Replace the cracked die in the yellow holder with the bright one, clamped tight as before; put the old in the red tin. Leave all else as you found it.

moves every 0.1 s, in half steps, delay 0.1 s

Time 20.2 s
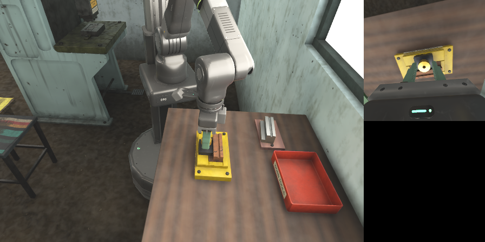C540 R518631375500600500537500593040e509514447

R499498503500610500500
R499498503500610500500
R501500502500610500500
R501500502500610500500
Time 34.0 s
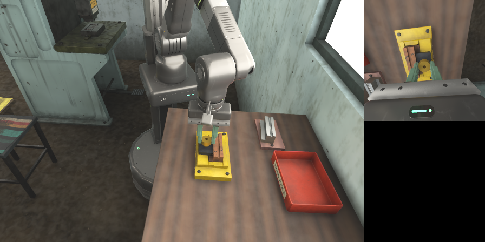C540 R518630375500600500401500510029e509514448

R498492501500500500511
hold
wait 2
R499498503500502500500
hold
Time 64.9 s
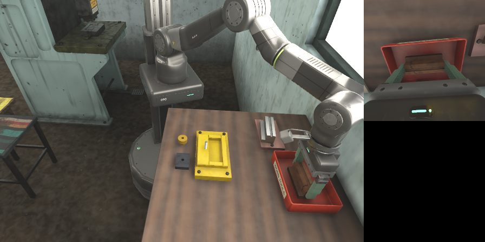C540 R583641348500600500505500600099e544552428

hold
hold
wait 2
R499484503
R499466503
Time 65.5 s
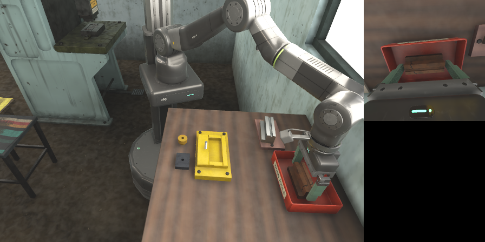C540 R583640348500600500505500600110e544552428

R498444505
R495434513500502500500
R490438539500504500500
R484456567500506500500
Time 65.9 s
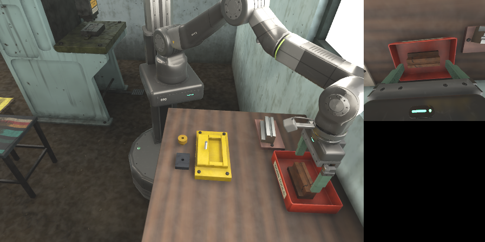C540 R582629351500600500507500600110e542544433

R482474587500508500500
R479488597500508500500
R478494600500506500500
R476494600501506502500
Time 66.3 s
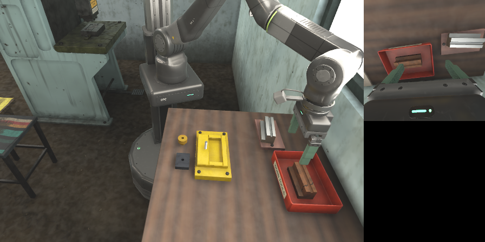C540 R579624367501600500512500599110e538530443

R477494598501506502500
R478498595502506499500
R482504583502508499500
R485512564500508500500
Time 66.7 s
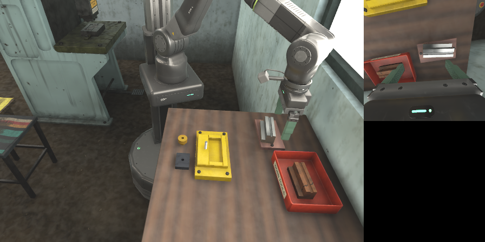C540 R574624391500600500517500599110e532516459

R490520539
R494522517502502499500
R498516505
R498508501
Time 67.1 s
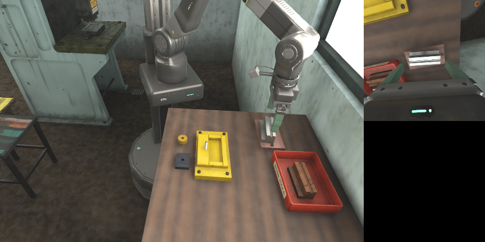C540 R573628398500600500520500598110e532515461

hold
hold
hold
R497514503
R497530503500502500500
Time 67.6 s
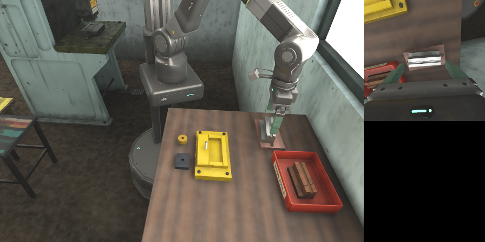C540 R573629398501600500520500598110e533516460

R498538501
R498536501
R498526501
R499514503
